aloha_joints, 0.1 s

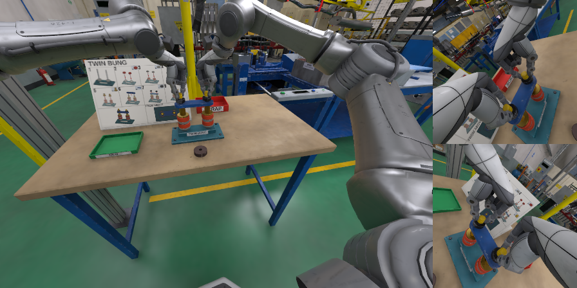R joints 96 63 -64 85 -89 75 -157, 670 -161 184, 0 0 -100, 93 38 0, 5, tips 16 35 134, 17 63 135, 7 48 68, -11 46 61. L joints 108 41 -75 93 90 -64 40, 679 -60 185, 0 0 -100, -77 64 -1, 5, tips 16 -35 134, 17 -63 136, 7 -49 68, -11 -46 60. Torso joints 511. Base. Camera 137 -28 372, 74 -24 -63, -30 -95 0
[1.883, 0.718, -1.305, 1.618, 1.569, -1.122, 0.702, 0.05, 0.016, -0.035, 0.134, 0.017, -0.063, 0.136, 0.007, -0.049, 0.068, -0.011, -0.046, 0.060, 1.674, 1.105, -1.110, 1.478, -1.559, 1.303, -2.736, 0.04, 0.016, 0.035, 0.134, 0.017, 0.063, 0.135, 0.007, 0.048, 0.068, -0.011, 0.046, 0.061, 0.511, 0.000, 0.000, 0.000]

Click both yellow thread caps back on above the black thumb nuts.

[1.884, 0.719, -1.304, 1.619, 1.571, -1.125, 0.701, 0.05, 0.016, -0.035, 0.134, 0.017, -0.065, 0.136, 0.007, -0.049, 0.067, -0.011, -0.046, 0.061, 1.676, 1.104, -1.110, 1.479, -1.558, 1.305, -2.735, 0.05, 0.016, 0.035, 0.134, 0.017, 0.065, 0.135, 0.007, 0.048, 0.069, -0.011, 0.046, 0.061, 0.511, 0.000, 0.000, 0.000]
